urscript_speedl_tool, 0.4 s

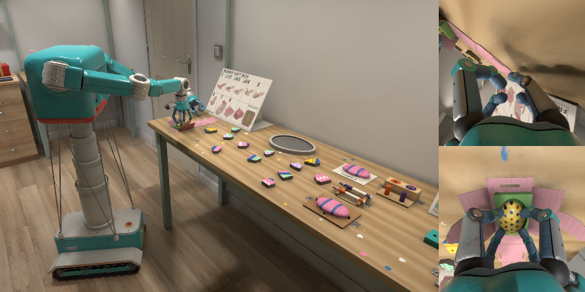R -197 581 1544, 1 100 1, 11 -2 99, 40, tips 0 -27 122, 26 0 122, 0 26 122, -26 0 122. L -113 593 1723, 47 62 -62, -37 78 50, 6, tips 0 0 123, 19 0 91, 0 -20 91, -19 0 90. Base. Camera 615, 1 42 91, 100 -1 0

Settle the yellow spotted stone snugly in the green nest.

speedl(in_tool([-0.001, -0.008, 0.002, 0.00, 0.00, 0.00]), a=5) # right
rq_move(205) # right
set_thumb([0.000, 0.000, 0.000]) # right
set_index([0.000, 0.000, 0.000]) # right
set_middle([0.000, 0.000, 0.000]) # right
set_ring([0.000, 0.000, 0.000]) # right
speedl(in_tool([0.000, 0.000, 0.000, 0.00, 0.00, 0.00]), a=5) # left
rq_move(243) # left
set_thumb([0.000, 0.000, 0.000]) # left
set_index([0.000, 0.000, 0.000]) # left
set_middle([0.000, 0.000, 0.000]) # left
set_ring([0.000, 0.000, 0.000]) # left
set_base([0.000, 0.000, 0.000])
